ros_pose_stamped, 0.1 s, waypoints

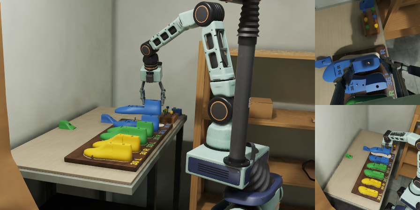R 483 -163 156, 12 -31 -94, -91 -40 1, 80. Base. Camera -472 1195 507, 55 -81 -22, -82 -57 3
pose: {position: {x: 0.4832, y: -0.1625, z: 0.1556}, orientation: {x: 0.826, y: -0.537, z: 0.138, w: 0.098}}
gripper: {position: 0.0803}
base: {forward: 0.0000, left: 0.0000, turn_left: 0.000}

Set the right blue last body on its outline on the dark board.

pose: {position: {x: 0.4742, y: -0.1751, z: 0.1439}, orientation: {x: 0.808, y: -0.562, z: 0.144, w: 0.100}}
gripper: {position: 0.0709}
base: {forward: 0.0001, left: 0.0006, turn_left: 0.000}
